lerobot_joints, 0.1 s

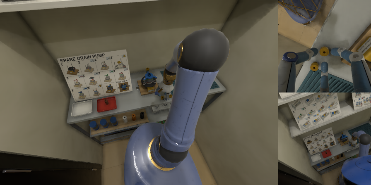R joints 12 17 -6 127 3 36 -22, 395 -106 42, 0 0 -100, 100 3 0, 35, tips 0 -26 146, 22 13 146, -23 13 147. Torso joints 510. Base. Head -11 55. Camera 11 138 674, 57 -11 -82, -18 -98 0
{"j1.pos": 11.9, "j2.pos": 16.6, "j3.pos": -6.3, "j4.pos": 127.2, "j5.pos": 2.9, "j6.pos": 36.4, "j7.pos": -22.3, "grip.pos": 25, "thumb_x.pos": 0.0, "thumb_y.pos": -25.7, "thumb_z.pos": 146.2, "index_x.pos": 21.8, "index_y.pos": 12.5, "index_z.pos": 146.4, "middle_x.pos": -22.6, "middle_y.pos": 12.7, "middle_z.pos": 146.6, "t1.pos": 509.9, "forward.pos": 0.0, "left.pos": 0.0, "turn_left.pos": 0.0, "pan.pos": -10.6, "tilt.pos": 54.6}

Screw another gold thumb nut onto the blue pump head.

{"j1.pos": 12.0, "j2.pos": 17.8, "j3.pos": -6.2, "j4.pos": 127.7, "j5.pos": 3.2, "j6.pos": 34.7, "j7.pos": -22.4, "grip.pos": 25, "thumb_x.pos": 0.0, "thumb_y.pos": -25.5, "thumb_z.pos": 146.2, "index_x.pos": 21.4, "index_y.pos": 13.1, "index_z.pos": 146.5, "middle_x.pos": -23.3, "middle_y.pos": 13.5, "middle_z.pos": 146.6, "t1.pos": 509.8, "forward.pos": 0.1, "left.pos": -0.2, "turn_left.pos": 0.0, "pan.pos": -10.6, "tilt.pos": 54.6}
